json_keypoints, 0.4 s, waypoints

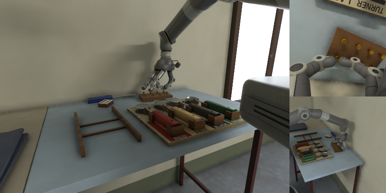R 743 242 50, -5 7 -100, -56 82 8, 5, tips 0 -16 158, 30 118 162, 0 12 160, -30 118 163. Camera -166 371 248, 97 -2 -26, -3 -100 -2
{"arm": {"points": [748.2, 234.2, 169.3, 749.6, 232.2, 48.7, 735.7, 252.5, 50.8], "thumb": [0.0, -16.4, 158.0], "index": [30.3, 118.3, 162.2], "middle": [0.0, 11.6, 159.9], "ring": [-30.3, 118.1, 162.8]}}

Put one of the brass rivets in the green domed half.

{"arm": {"points": [712.5, 213.4, 199.7, 712.6, 213.3, 79.3, 701.3, 229.8, 80.9], "thumb": [0.0, -13.1, 157.0], "index": [30.3, 110.6, 167.8], "middle": [0.0, 8.5, 158.3], "ring": [-30.3, 110.2, 167.8]}}
